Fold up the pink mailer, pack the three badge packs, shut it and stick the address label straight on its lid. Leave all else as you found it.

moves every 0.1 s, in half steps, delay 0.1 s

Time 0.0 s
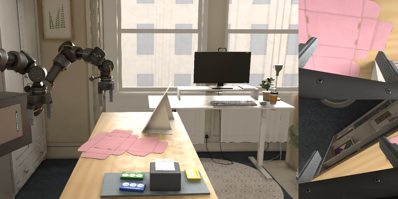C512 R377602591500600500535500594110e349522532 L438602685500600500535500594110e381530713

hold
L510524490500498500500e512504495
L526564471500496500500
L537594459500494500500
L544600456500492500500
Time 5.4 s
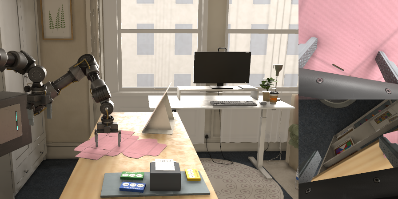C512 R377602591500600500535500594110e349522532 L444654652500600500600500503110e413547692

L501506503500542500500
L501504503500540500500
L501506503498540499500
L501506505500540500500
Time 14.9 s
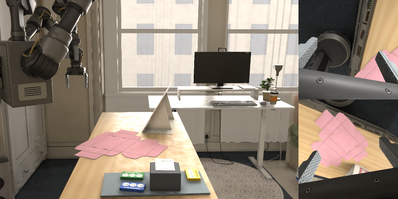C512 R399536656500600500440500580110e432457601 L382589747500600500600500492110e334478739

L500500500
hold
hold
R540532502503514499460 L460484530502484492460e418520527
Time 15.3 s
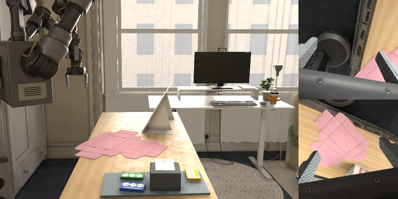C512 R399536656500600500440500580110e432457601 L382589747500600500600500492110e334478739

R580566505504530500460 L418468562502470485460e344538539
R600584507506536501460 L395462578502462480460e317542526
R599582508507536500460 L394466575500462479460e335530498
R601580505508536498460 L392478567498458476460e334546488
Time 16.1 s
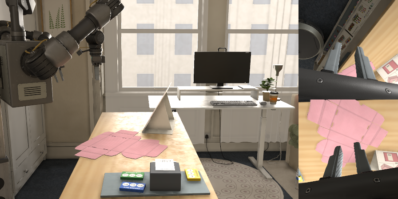C512 R432564658501600508479492597016e457474599 L348583768528596501588474539020e276498743

R551538504503516499500 L482548483485482482500e442576488
R565550503504522500500 L508558463481488480500e457578494
R584566502507530500500 L540570438478494478500
R599578504507534500500 L566576421478500478500
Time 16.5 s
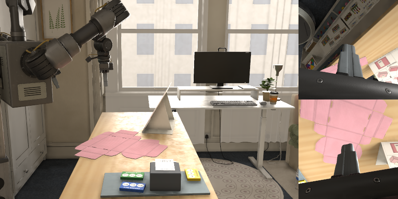C512 R444573659503599510493490599000e464481598 L347595762542591492579468552000e264515741

R604582507507536500500 L582570418479506481500
R604582507507536500500 L589558417482510483500
R602582508508536498500 L592548417486514485500
R600580507508536498500 L593536415487518486500e563636511
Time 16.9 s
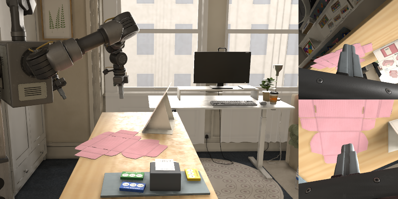C512 R466591659506599513519486597000e474495595 L364609745552582478577465553000e267540745

R602582503510538499500 L596530410489520487500e580620509
R604582504509538501500 L598524409493522489500
R604582504507536500500 L598522406494524490500
R602580508508536498500 L595518407497526489500
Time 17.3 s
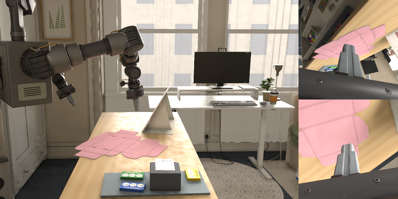C512 R487607660510598517544481588000e480510593 L384615726555575464581461543000e283567746

R601580509508536498500 L589516406500528488500e607556499
R597580507508534498500 L586512399503532490500e613540500
R593580507508532498500 L584508398507534492500e619524502
R582584510507526500500 L584508394509538492500e628516498
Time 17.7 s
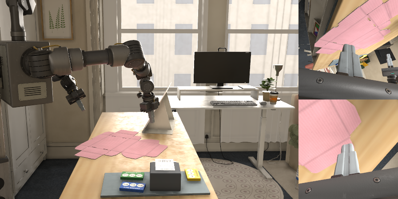C512 R507624661515597518564477573000e482525595 L402618705551572453586455525000e305580746

R567584516505518499500 L581508395514540492500e634500496
R550584517504510498500 L573510392521546491500e644486490
R535584520 L568514394530550492500e652470484
R519570515 L562524397534552492500e655462471
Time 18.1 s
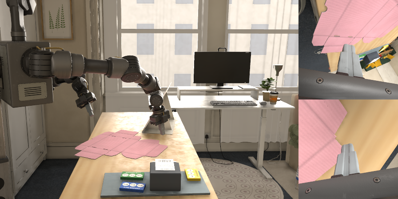C512 R520642663517597518572475565000e478543603 L418620683539575447586449492000e333581745

R507550508 L559534405539550492500e653454459
R502526504 L560546415534540494500e631470444
L566556425524528495500e608494433
L570566439
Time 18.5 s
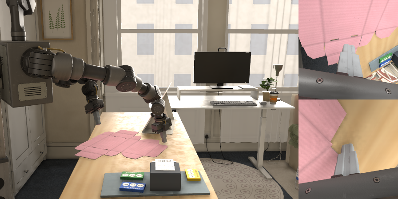C512 R522652664518597519572474565000e472555610 L431629663527586456574452453000e364573736

L572572447503504499500
L549554466
R499500502 L521524487
hold
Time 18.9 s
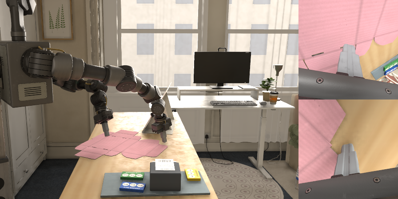C512 R522652665518597519572474565000e472555610 L444641654526587457572453448000e378577722

hold
hold
L500500500
hold
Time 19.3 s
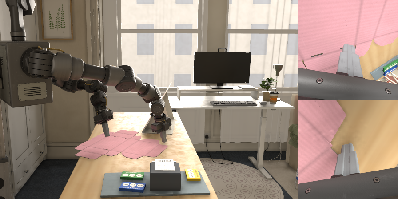C512 R522651665518597519572474565000e472555610 L443641654526587457572453449000e378578721

R501504498
R500508500 L500502500
R497510501
R497508501 L498504499
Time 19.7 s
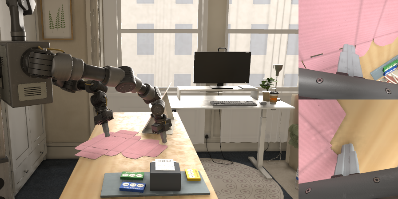C512 R522653665518596519572474565000e471556611 L443641654526587457572453449000e378578721

R501504498
R501504498 L500504500
R489504496499502502500
R472504493 L500502500
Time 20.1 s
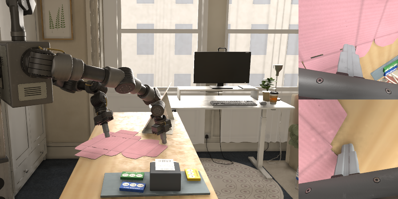C512 R522654665518597519572474565000e470557611 L443642654526587457572453449000e377578721

R463502484 L500502500
R458504473499500502500 L498504499
R453504461498500503500
R452504454497502505500 L501502498
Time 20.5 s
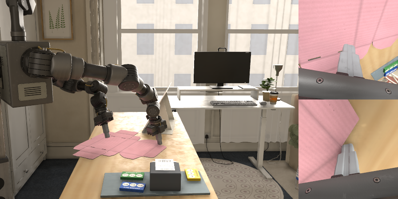C512 R515654661518597518572474564000e476553604 L443643654526587457572453449000e377579721

R455504446496502507500 L500504500
R462504441493502508500 L500504500
R471504435494502506500 L500504500
R476504433494502506500
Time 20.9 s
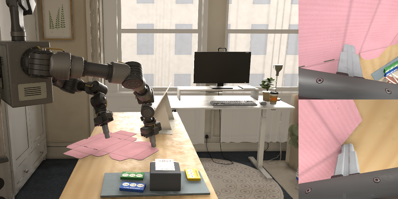C512 R506654651515598516574478564000e481549594 L443643654526587457572453449000e377579721

R481504429494502506500 L500502500
R481504429494502506500 L500504500
R484504428494502506500
R483504430494502506500 L500504500
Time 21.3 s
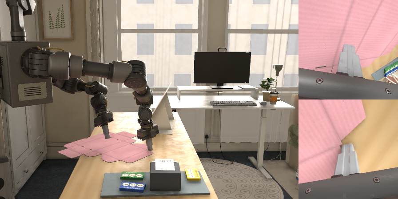C512 R501654637512598513575483563000e485546583 L443644654526587457572453449000e377579721

R489504447
R494504474
hold
hold
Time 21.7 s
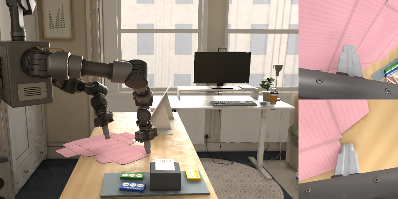C512 R499654629510599511576485563000e487545575 L443644654526587457572453449000e377580721

L498500499
L486516488
R501502498 L472536472
L471540474
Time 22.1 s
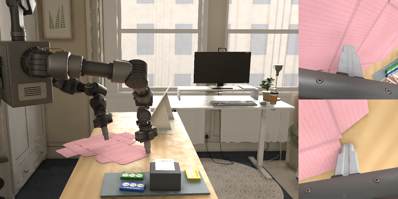C512 R499654629510599511576485563000e487545575 L441647653526587457572453449000e376580720

L486528488
L497518498
L501514498
R502504501 L501510498
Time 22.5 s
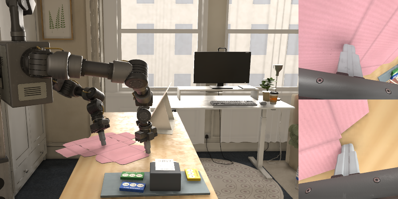C512 R499654629510599511576486563000e487545575 L439652650526587457572453449000e374585719

R500504500
R490502481496500502500 L500504500
R479504453494500506500
R466504434493498508500
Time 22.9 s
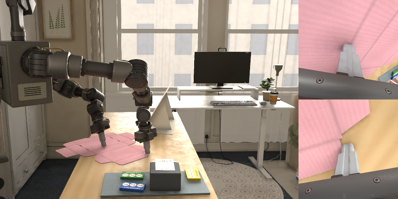C512 R498655626509599509576487563000e487545574 L439653650527586457572453449000e374586718

R459504430492496507500
R455504435492496507500 L500502500
R453502438491498508500
R448502442491498508500
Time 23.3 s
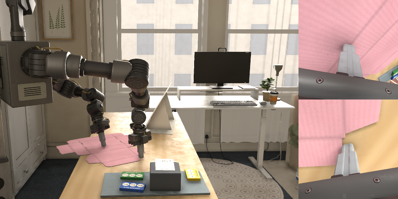C512 R489655613505600505575493566000e488544565 L439653650526586457572453449000e374586719

R444504445492498507500
R439504449494498506500
R436502451494500506500 L501502498
R435502456496502507500
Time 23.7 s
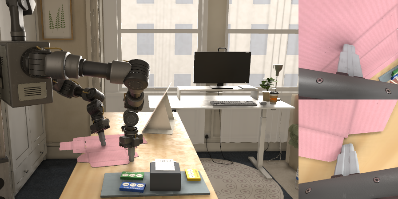C512 R478655602501600500575500566000e488544558 L439653650526587457572453449000e374586719

R433502459496502507500
R431502463495504509500
R427502467494506510500 L500502500
R425502473494506510500
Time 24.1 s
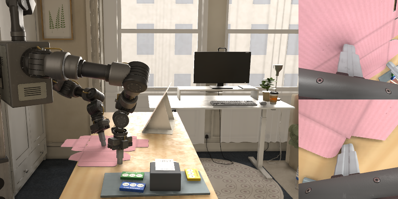C512 R464655594496600497576505565000e488545554 L439653650526587457572453449000e374586718

R423502477494506510500
R421502480496506511500 L501500498
R421502485496504511500
R420502491497504510500 L500502500
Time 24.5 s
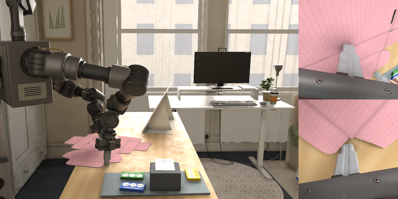C512 R449655589490599495578511561000e488549555 L439653650526587457572453449000e374586719

R420504498495506509500
R418504502494506510500
R423504506495506509500
R421504510495504509500
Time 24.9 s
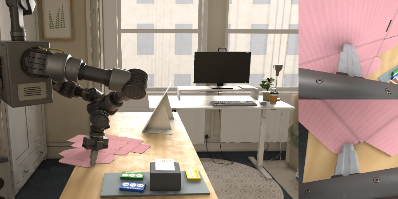C512 R433654589484598492580518558000e487554562 L439653650526587457572453449000e374586719

R421504517497504510500
R420502523497506510500
R424502528497506510500
R428502533497504510500
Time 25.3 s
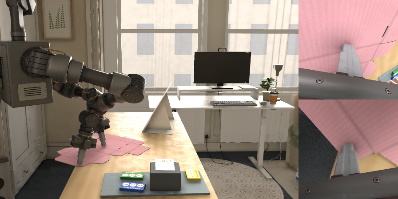C512 R417654592478597490581524554000e484560575 L439653650526587457572453449000e374586719

R429502535497504510500
R449500528498504508500
R477502512
R496502502
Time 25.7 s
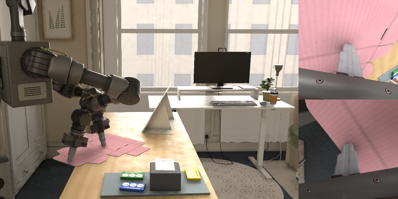C512 R405653598473595488581529551000e479566588 L439653650526586457572453449000e374586719

hold
hold
R533490487499500490500 L501502498
R566482473496498479500 L501504498
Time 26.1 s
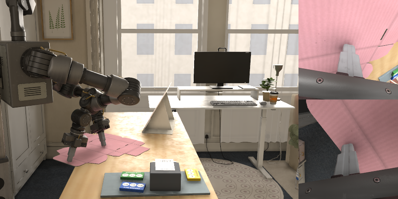C512 R405653598473596488581529551000e478566588 L439653650526587457572453449000e374586719

R582484469494498471500
R581496468492498466500e495468536
R577508470492496466500
R568516474494496471500
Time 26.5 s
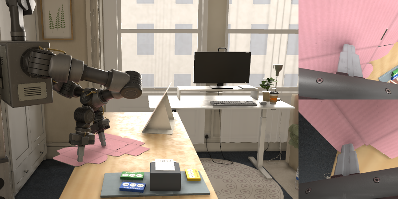C512 R421651591494598484585514551000e480559590 L439653650526587458572453449000e374586719

R544518484497498482500
R516516493
R492510507
R476502514
